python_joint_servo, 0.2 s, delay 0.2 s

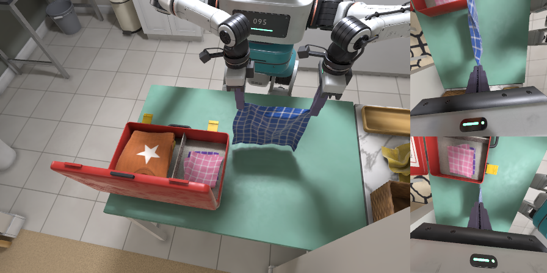R joints 126 8 -104 72 -55 88 -36, 483 9 268, 8 10 -99, -99 -11 -9, 2. L joints 129 46 -103 95 115 -98 -35, 458 232 268, 9 -3 -100, -99 -10 -9, 2. Torso joints 285. Base. Camera 979 109 932, -46 -23 -86, -29 95 -9
right.servo_j([2.202, 0.147, -1.808, 1.252, -0.959, 1.530, -0.632])
right.gripper.move(0.002)
left.servo_j([2.250, 0.795, -1.800, 1.662, 2.009, -1.710, -0.610])
left.gripper.move(0.002)
torso.move(0.285)
base.move(0.000, 0.000, 0.000)

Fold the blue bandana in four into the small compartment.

right.servo_j([2.203, 0.148, -1.808, 1.255, -0.960, 1.530, -0.630])
right.gripper.move(0.000)
left.servo_j([2.248, 0.790, -1.801, 1.656, 2.010, -1.714, -0.612])
left.gripper.move(0.000)
